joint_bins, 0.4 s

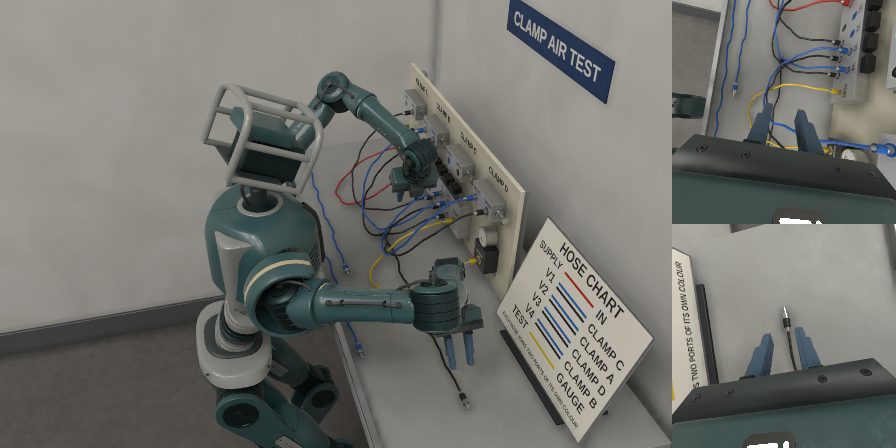R joints 112 38 -127 112 -93 90 -22, 416 -272 91, 1 -49 -87, -100 -3 1, 32. L joints 132 17 -118 98 -65 103 -28, 422 149 275, 3 51 -86, 100 -6 0, 32. Torso joints 367. Base. Camera -59 -1251 1228, 16 80 -58, 97 -23 -4

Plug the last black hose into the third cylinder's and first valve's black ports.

112 132 129 124 117 126 134 73 128 124 128 125 132 130 135 75 129 128 128 128
